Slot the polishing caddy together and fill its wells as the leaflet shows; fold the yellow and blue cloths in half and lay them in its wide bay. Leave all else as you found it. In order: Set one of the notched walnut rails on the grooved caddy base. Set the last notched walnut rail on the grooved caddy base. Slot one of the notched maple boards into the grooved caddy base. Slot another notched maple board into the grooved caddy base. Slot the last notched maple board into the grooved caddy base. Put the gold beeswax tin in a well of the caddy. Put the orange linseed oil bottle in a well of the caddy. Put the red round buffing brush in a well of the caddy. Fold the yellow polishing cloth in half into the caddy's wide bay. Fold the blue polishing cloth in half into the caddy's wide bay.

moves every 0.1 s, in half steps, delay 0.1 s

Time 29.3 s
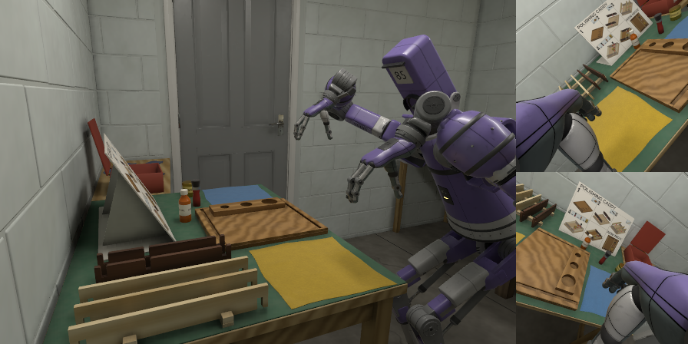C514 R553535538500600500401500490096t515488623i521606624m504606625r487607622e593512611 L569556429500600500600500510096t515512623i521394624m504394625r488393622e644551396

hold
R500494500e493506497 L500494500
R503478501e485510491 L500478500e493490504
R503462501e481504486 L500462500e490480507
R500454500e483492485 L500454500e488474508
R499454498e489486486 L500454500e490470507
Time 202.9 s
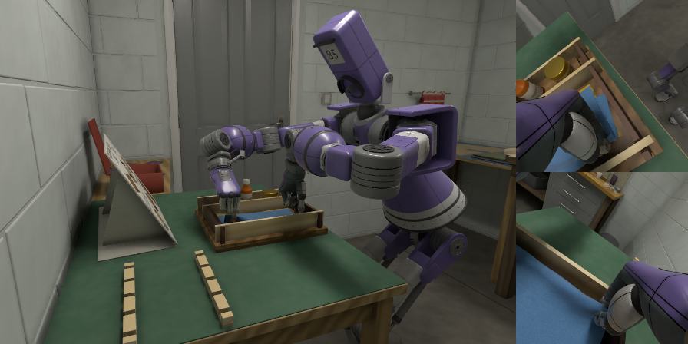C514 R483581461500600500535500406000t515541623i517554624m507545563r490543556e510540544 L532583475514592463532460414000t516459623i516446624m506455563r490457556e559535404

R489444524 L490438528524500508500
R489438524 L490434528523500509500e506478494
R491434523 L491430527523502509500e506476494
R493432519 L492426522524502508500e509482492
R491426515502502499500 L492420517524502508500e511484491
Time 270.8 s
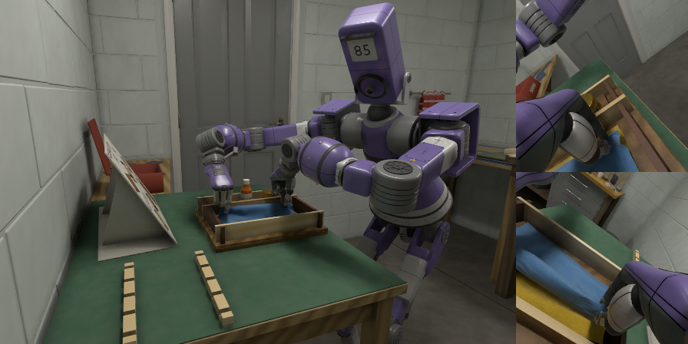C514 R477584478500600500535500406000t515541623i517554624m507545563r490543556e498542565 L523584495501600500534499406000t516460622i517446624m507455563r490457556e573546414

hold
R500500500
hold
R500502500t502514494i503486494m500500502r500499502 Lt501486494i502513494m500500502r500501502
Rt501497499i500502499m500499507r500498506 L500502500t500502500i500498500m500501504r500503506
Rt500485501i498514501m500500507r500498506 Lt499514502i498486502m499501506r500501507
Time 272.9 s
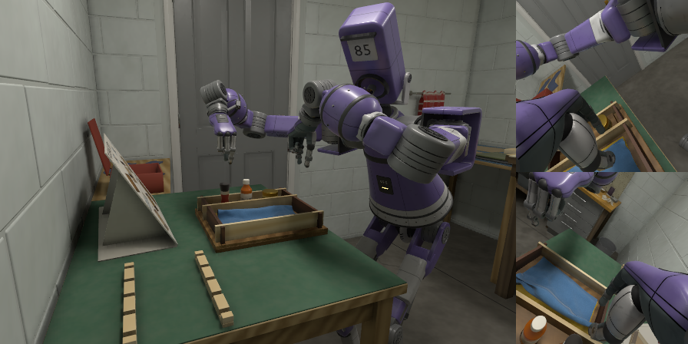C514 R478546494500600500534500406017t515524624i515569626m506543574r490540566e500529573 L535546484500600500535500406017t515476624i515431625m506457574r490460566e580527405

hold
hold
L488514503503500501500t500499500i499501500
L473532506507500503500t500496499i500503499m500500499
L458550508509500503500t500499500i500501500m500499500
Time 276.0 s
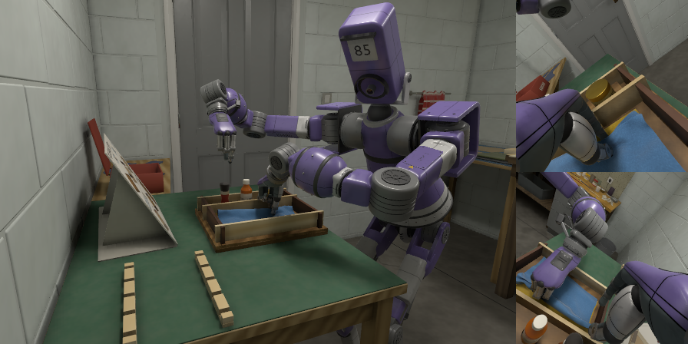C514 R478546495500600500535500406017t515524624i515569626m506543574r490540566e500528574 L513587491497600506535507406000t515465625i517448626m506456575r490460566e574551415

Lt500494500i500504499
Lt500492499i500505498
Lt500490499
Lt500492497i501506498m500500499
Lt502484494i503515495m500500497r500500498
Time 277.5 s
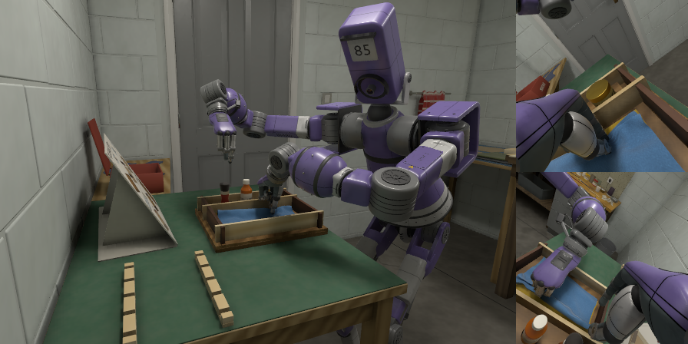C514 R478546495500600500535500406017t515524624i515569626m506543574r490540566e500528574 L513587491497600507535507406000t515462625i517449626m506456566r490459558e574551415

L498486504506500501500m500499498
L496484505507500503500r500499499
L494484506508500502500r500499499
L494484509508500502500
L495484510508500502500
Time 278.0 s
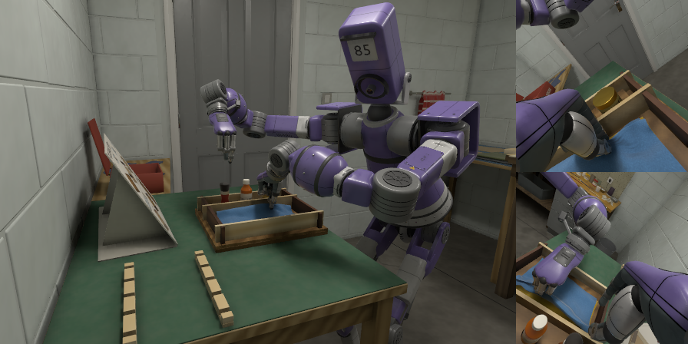C514 R478546495500600500535500406017t515524624i515569626m506543574r490540566e500528574 L511582493495599514534514407000t515462625i517448626m506455563r490457556e574552416

L495488508
hold
L500498500501500502500
hold
hold
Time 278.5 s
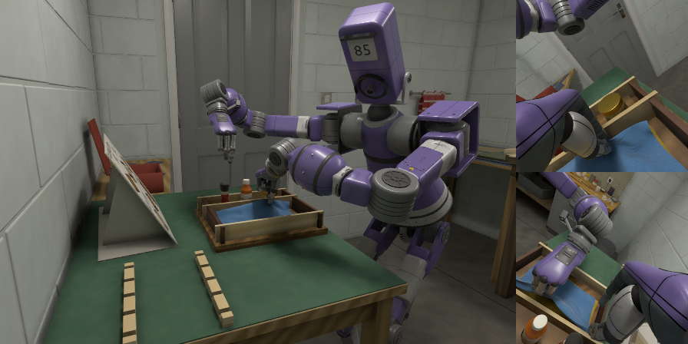C514 R478546495500600500535500406017t515524624i515569626m506543574r490540566e500528574 L511580494494598517534518408000t515462625i517448626m506455563r490457555e574552416

L500504500503500501500
L501508497507500503500
L502512496510500505500
L504516495513500506500
L504516495513500506500
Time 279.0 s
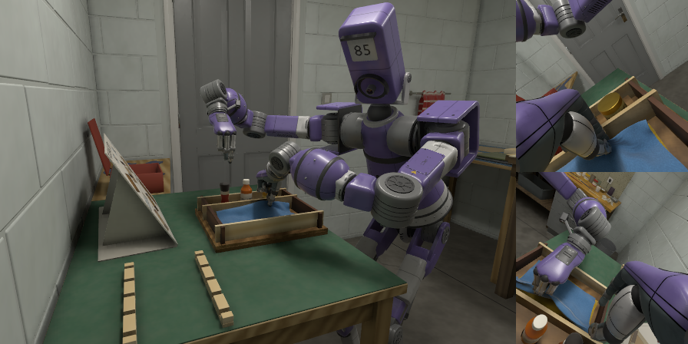C514 R478546495500600500535500406017t515524624i515569626m506543574r490540566e500528574 L511582494491597522534524409000t514462625i517448626m506455563r490457555e577557414

L502512496512500504500
L501506497
hold
hold
hold
Lt504470486i506527486r500500501
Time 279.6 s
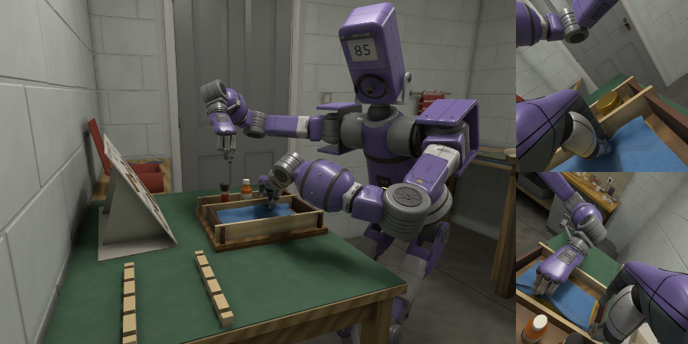C514 R478546495500600500535500406017t515524624i515569626m506543574r490540566e500528574 L511584493489595529533531411000t514462625i517448626m506455563r490457555e580560414

Lt502483493i502514494m500501504r500501504
Lt501500498i500497499m500500507r500501505
L501496497t501507499i499489499m500501510r500503507
L503482493499500498500t501508500i499488500r500502507e496478491
L505464490493500497500t500508500i499490500m500501504e492466488
L509444485490500495500t500503500i500497500e488454489
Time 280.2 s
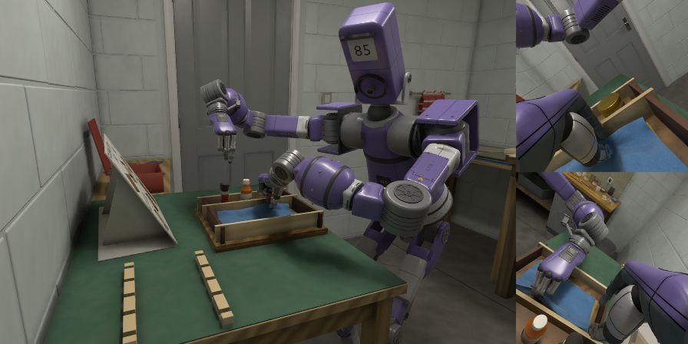C514 R478546495500600500535500406017t515524624i515569626m506543574r490540566e500528574 L512580492490596527533529410007t515469624i516437625m506456574r490460565e579556412

L514428481487500494500m500500501e485444488
L523422480485500495500e491434482
L535420480484500494500
L551422484481500493500
L563428488481500493500
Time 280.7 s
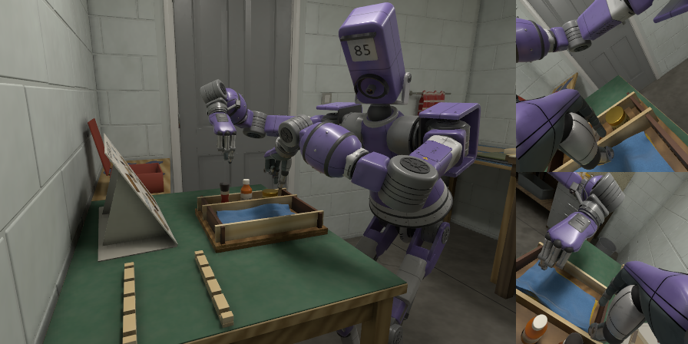C514 R478546495500600500535500406017t515524624i515569626m506543574r490540566e500528574 L518562487495599515535515407008t515470624i516437625m506456574r490460566e577543409

L566436488484500494500
L564442489486502493500
L551456493488502493500
L531472497492500495500
L516486499
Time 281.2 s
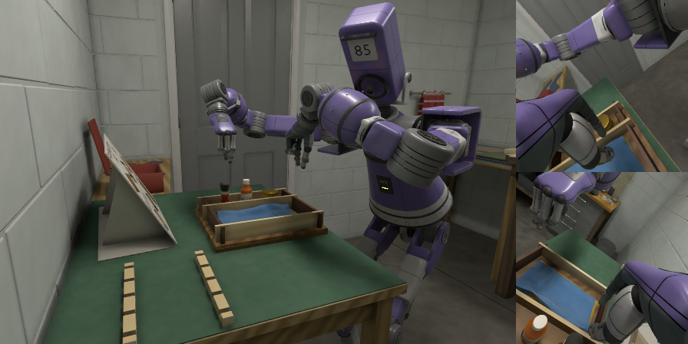C514 R478546495500600500535500406017t515524624i515569626m506543574r490540566e500528574 L535547484500600501535501406008t515470624i516437625m506456574r490460566e580528405

hold
L500500500
hold
L500500500
hold
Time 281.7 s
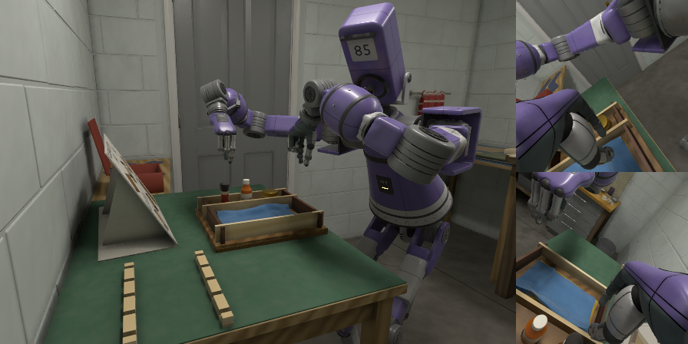C514 R478546495500600500535500406017t515524624i515569626m506543574r490540566e500528574 L535546484500600500535500406008t515470624i516437625m506456574r490460566e580527405

hold
hold
hold
hold
hold
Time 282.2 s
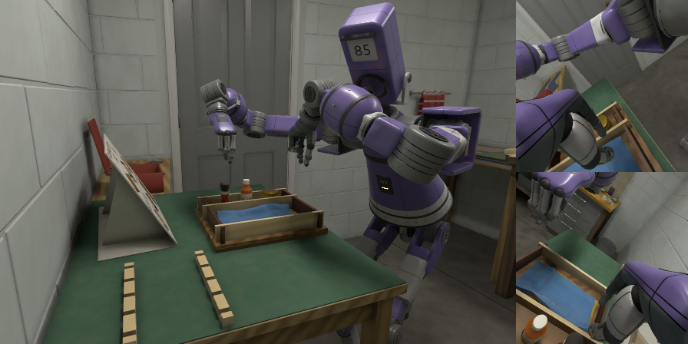C514 R478546495500600500535500406017t515524624i515569626m506543574r490540566e500528574 L535546484500600500535500406008t515470624i516437625m506456574r490460566e580527405

done
